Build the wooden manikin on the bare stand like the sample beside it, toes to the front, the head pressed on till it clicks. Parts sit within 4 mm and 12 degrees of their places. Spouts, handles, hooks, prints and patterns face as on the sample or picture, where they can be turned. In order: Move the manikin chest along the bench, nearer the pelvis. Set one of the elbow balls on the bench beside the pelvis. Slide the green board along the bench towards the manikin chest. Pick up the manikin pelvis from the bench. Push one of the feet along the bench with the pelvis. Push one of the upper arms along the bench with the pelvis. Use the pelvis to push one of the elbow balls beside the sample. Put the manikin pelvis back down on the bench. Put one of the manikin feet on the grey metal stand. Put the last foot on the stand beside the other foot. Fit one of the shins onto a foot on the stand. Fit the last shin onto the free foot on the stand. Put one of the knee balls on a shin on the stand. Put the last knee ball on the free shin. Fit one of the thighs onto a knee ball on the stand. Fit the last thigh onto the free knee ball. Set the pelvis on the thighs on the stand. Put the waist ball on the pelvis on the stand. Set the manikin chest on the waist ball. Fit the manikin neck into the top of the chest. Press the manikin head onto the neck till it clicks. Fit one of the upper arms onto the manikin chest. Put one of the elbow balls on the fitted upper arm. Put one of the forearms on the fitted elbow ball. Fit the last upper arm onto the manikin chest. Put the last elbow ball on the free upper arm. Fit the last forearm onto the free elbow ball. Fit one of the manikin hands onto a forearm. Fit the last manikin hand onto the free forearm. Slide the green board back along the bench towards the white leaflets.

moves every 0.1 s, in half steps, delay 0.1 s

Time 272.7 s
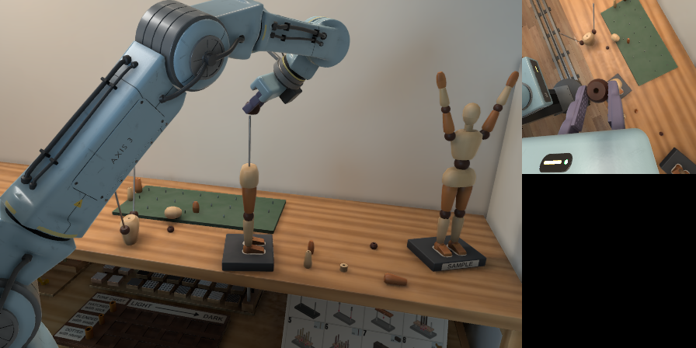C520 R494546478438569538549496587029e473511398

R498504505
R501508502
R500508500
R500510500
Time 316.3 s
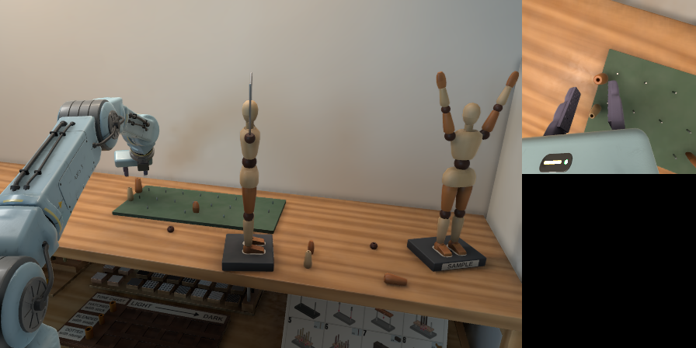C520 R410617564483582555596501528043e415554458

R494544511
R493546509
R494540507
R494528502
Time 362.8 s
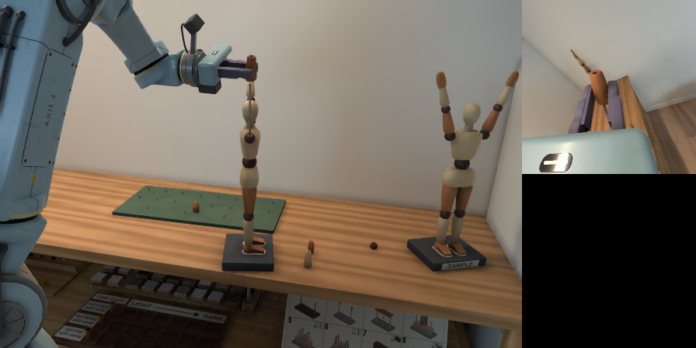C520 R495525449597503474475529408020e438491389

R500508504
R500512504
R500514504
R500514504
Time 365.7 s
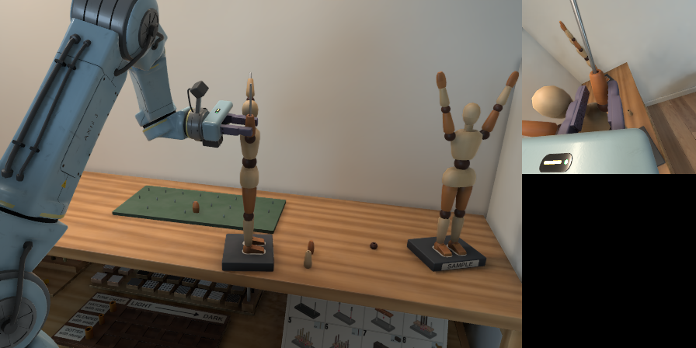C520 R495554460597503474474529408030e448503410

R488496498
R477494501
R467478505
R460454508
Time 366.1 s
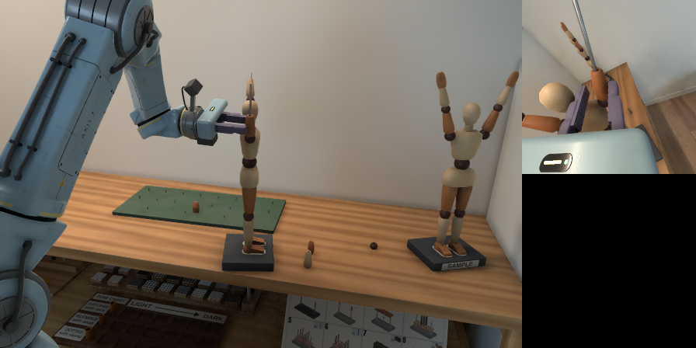C520 R491553460597503474474529408030e447502409

R468426511
R487404512e471476467
R509392511e481478465
R522386512e485482469
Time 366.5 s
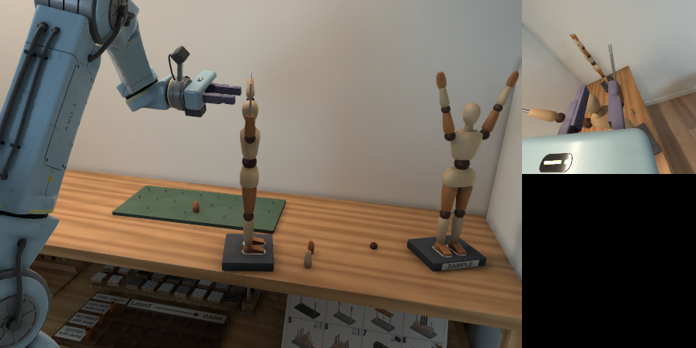C520 R486536462597503474474529408030e439498405

R529390514e490486476
R542394513e498492486
R551398514e508500494
R561404516
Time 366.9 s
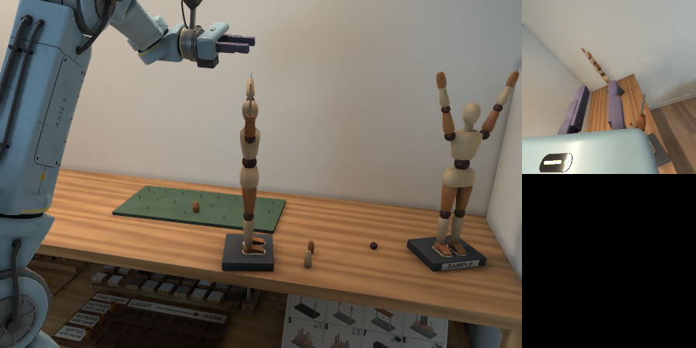C520 R494512465596503474474529408030e437495400

R573416520
R586432521
R600462522
R609494522500498500500
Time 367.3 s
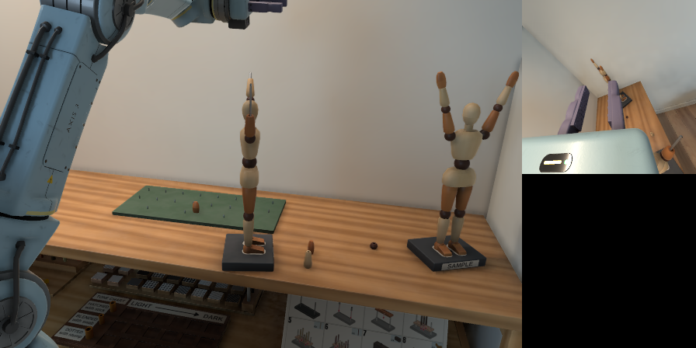C520 R510495469596504474474529408030e442498403

R609526524500496504500e566542529
R601556523499492509500e569540519
R591578521501488513500e563536506
R579592519501484517500e559530497
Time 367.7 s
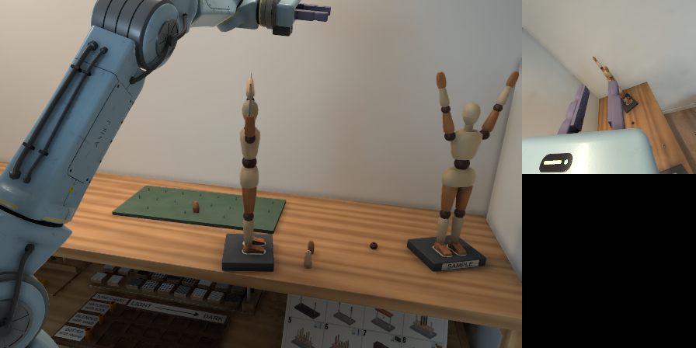C520 R533502474597508477476527407030e455506409

R570598517499482524500e557528487
R563606515499480529500e558526483
R554608515499478529500e557528481
R549610514497478529500e556530479
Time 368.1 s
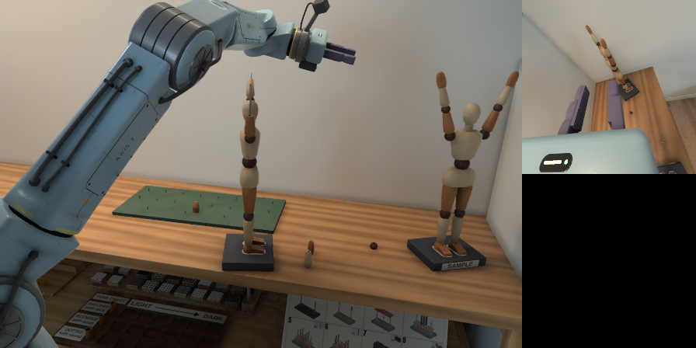C520 R547523478596526490484523404030e468512407

R546612511494478528500e555534482
R544614512494478528500e556540483
R539612510494478528500e555544486
R534614510493478529500e554548489
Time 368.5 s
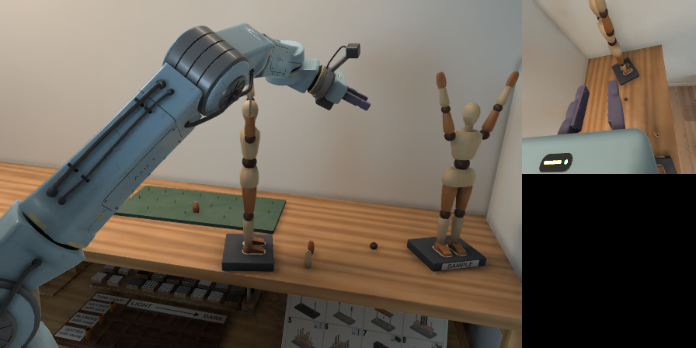C520 R557547480589545504496517402030e480520404

R530616509490480528500e553556491
R527616508489480526500
R526618506489478526500
R524616505489478526500
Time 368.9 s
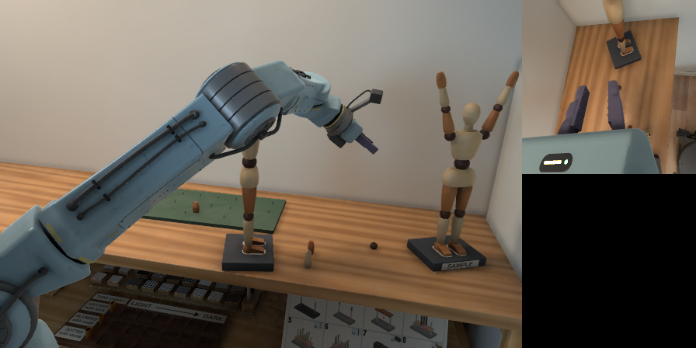C520 R564572482577563513509510401030e491532402

R521616504487480525500e541574505
R519616505486480523500
R517618504489482520500
R512616504491488515500
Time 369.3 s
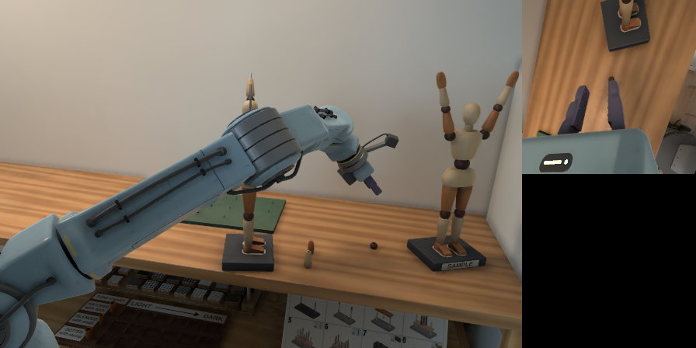C520 R569598483562577516523503403030e499547403

R508606503494492511500e518568512
R505586502496494506500e515556505
R504562498e512540502
R502542499e505524502
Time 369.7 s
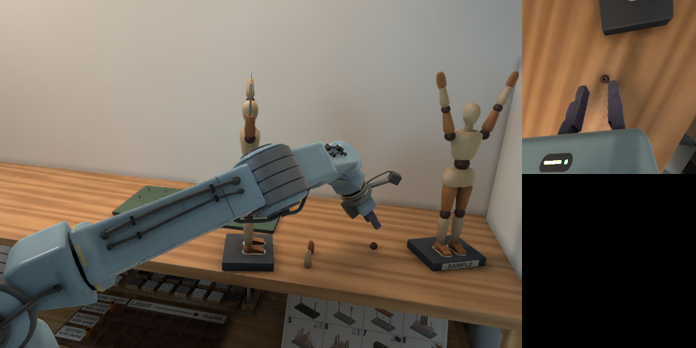C520 R571619484555582516528500404030e503561406

R500526500
R500516500
R498510501
hold
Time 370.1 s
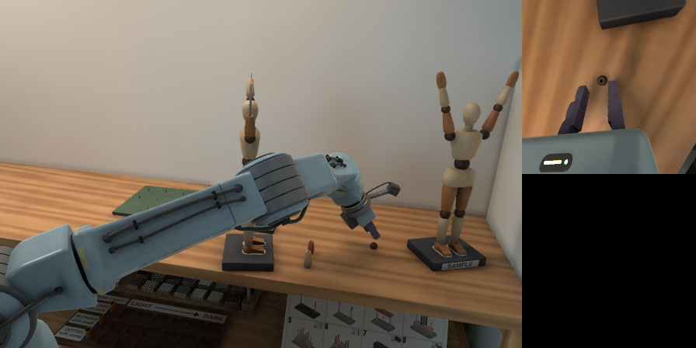C520 R571624484555582516528500404030e504565406

R500500500
hold
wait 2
R505510502
R510520504
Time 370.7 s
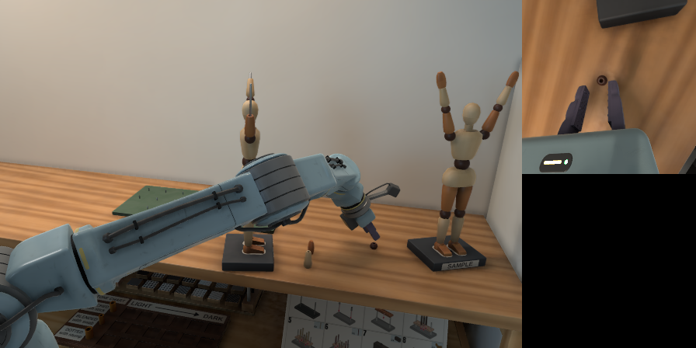C520 R571624484555582516528500404030e504565406

R511528506
R511530506
R508528508
R503520507
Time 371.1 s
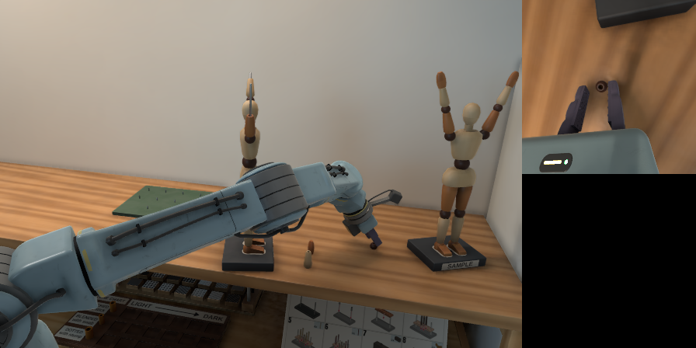C520 R573630485555582516528501404030e504571409

R500510504
R499506503
R499502503
hold
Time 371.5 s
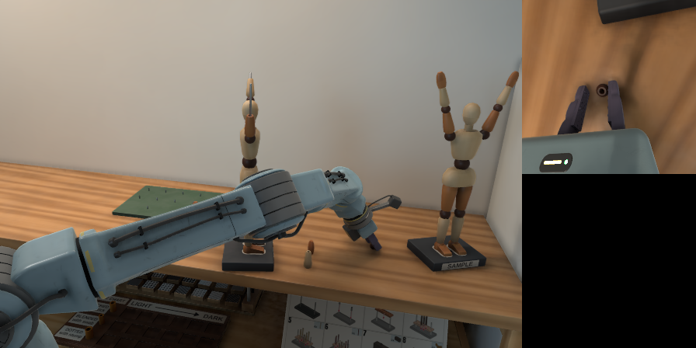C520 R573633486555582516528501404030e503573411

hold
R500500500500500500483
hold
hold
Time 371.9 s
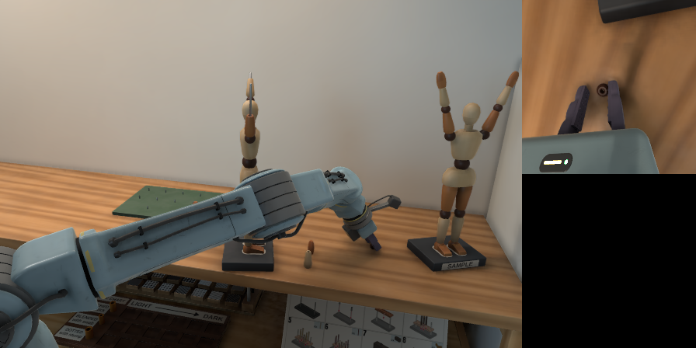C520 R573633487555582516528500404027e503573411

hold
R500498500500500500494
R500484500
R497464499
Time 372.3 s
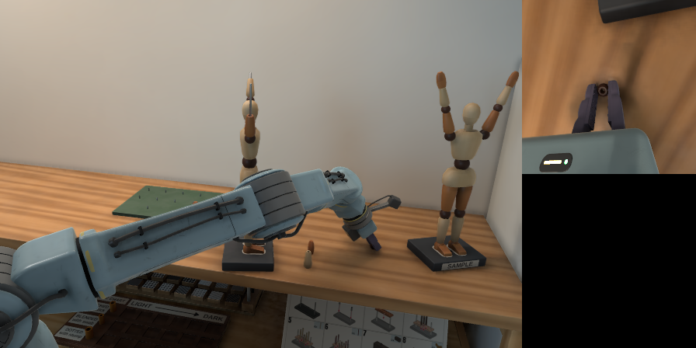C520 R573633487555582516528500404016e503573411

R491438495501502502500
R485418491501506502500e498444484
R475400487502512504500e493432479
R465396482502518506500e485420480
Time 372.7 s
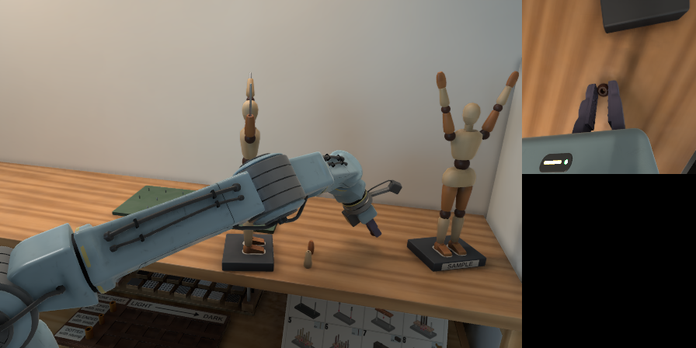C520 R571621486555582516526501404016e503565409

R456396477502526506500e479418485
R452398472501532508500e473422487
R447400472504536509500
R445402471504536509500
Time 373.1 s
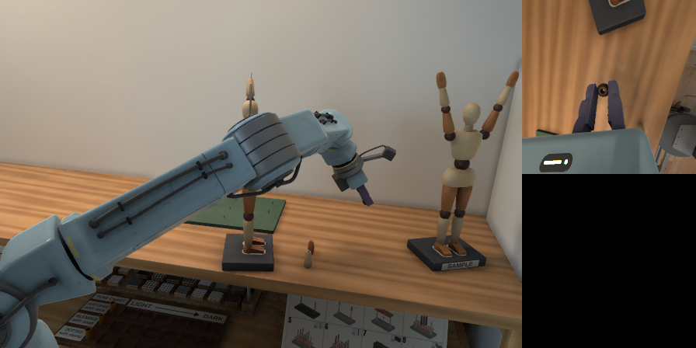C520 R562598481553584508509503400016e499547405

R440404471504538509500
R440406471506538508500e463436489
R438408471506538508500e462440487
R435406468506538508500e460442486
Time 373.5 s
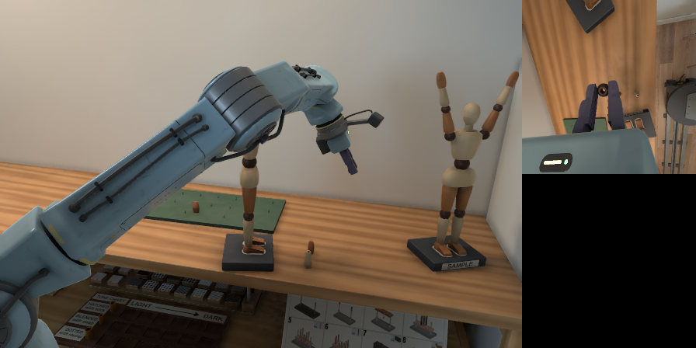C520 R550577474549587497481507402016e491532402

R433408469508538508500
R434410471507538506500
R434412471507538506500
R429410471509538505500
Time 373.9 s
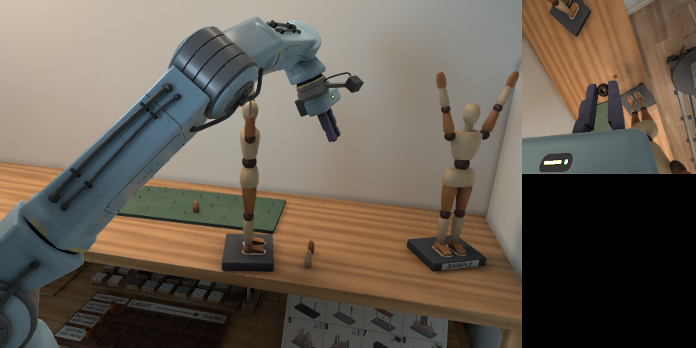C520 R535558467542590489454511412016e481519399

R431410468510538504500
R427412470509536505500e453458485
R425416470508536503500
R426418472508536503500
